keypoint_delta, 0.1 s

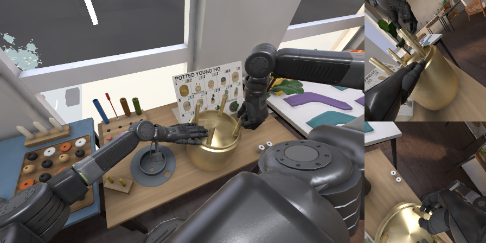R 224 411 374, -27 91 33, 58 42 -70, 15, tips 15 34 124, 24 62 126, 6 65 126, -10 40 65, -21 40 59. L 22 561 352, 28 95 11, -90 30 -33, 30, tips 56 -104 74, 26 -143 97, 4 -153 101, -18 -145 98, -40 -124 84. Base. Head -38 48. Camera 687, 1 75 66, 100 -1 0

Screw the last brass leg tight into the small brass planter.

R483501493549506511519494525t504528487i497483494m499483492r500500498l501500497 L503510502501497497475510487t496498500i500503503m502516514r500497494l500502502 B500500500
